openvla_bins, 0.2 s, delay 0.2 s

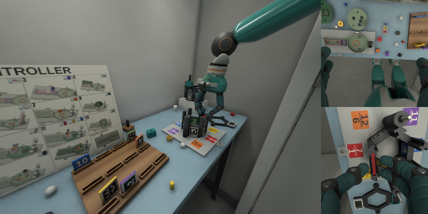R 181 21 431, -6 91 42, -65 -36 67, 16, tips 0 -17 146, 12 16 147, -12 16 147. L -312 -45 25, 0 93 36, 74 -24 63, 126, tips 0 75 145, 12 -74 147, -12 -74 147. Base. Head -42 21. Camera 289, 0 -93 -36

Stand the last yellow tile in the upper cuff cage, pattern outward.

107 125 107 127 122 124 32 128 128 128 128 128 128 128 128 128 128 128 128 128 128 128 255 128 128 128 128 128 128 128 128 128 128 128 128 128 128
